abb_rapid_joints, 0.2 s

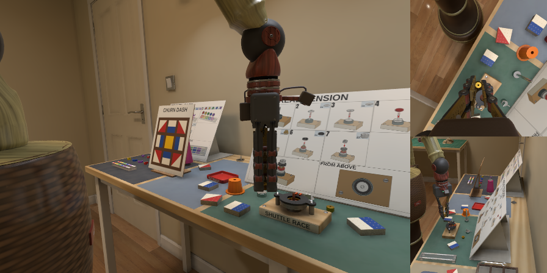R joints 12 16 37 94 0 32 -161, 548 -109 88, 0 0 -100, 52 86 0, 13. Torso joints 248. Base. Camera 271 -515 251, 34 93 -13, 93 -35 -5
MoveAbsJ [12.0,16.4,36.8,94.3,0.2,32.3,-161.0], vmax, fine, tool0;
g_MoveTo 13.0;
Set_torso [247.9];
Set_base [0.0,0.0,0.0];

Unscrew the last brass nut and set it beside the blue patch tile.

MoveAbsJ [13.2,16.4,38.5,95.9,-0.5,29.6,-155.0], vmax, fine, tool0;
g_MoveTo 0.4;
Set_base [0.2,0.1,0.0];
